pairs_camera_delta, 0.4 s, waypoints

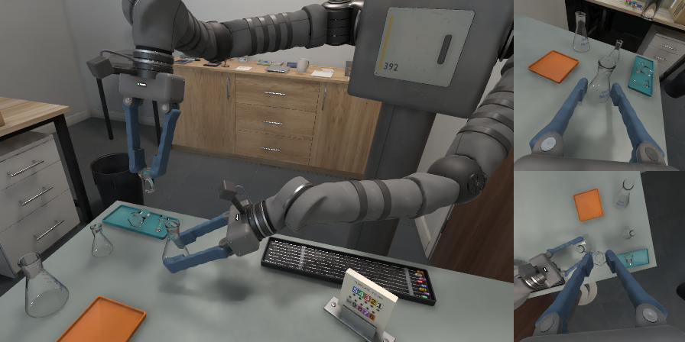R -193 -8 528, -14 96 25, -92 -22 31, 26. L -150 154 568, -90 38 21, 0 -49 87, 48. Camera 470, 4 -87 -49

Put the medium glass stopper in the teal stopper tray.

R: position x=-84 y=-20 z=+78 rotation rx=-0.3 ry=+16.5 rz=+9.1 grip=-26 | L: position x=+0 y=+29 z=+16 rotation rx=+0.0 ry=-1.1 rz=-0.6 grip=-10
